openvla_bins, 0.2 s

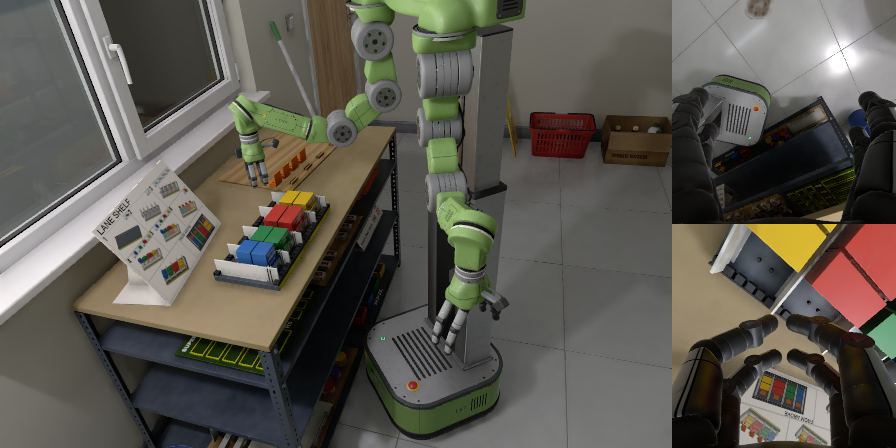R -257 -139 1654, 10 83 54, 36 48 -80, 6, tips 18 -12 145, 18 10 145, -18 10 145, -18 -10 145. L 282 223 1073, 10 82 56, -81 40 -44, 126, tips 18 74 147, 18 -74 147, -18 -74 147, -18 74 147. Base. Camera 957, -10 -82 -56

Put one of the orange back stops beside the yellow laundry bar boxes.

130 103 164 126 104 111 30 128 121 131 128 140 133 128 139 132 128 117 132 128 128 128 128 128 128 255 128 128 128 128 128 128 128 128 128 128 128 128 128 128 128
